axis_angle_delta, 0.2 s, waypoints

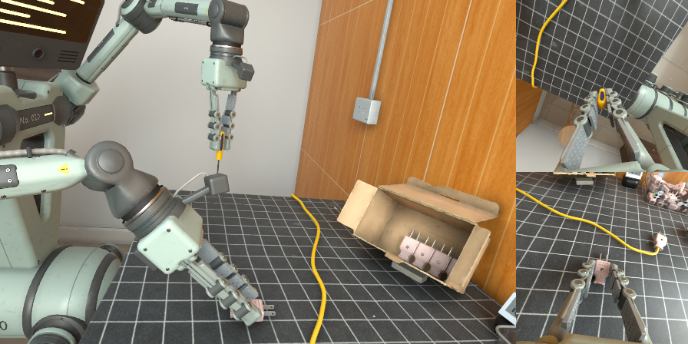R 573 -400 25, 71 1 -71, 1 -100 0, 28. L 527 -86 173, 0 -1 -100, -76 -65 0, 14. Camera 524 -764 314, 13 95 -29, 99 -10 10

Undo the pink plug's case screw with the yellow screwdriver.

right position: 0.0 0.0 0.1; rotation: 0.88 0.38 0.29 0.5; gripper: 0.0
left position: 0.0 0.0 0.1; rotation: -0.28 0.19 -0.94 0.5; gripper: 0.0
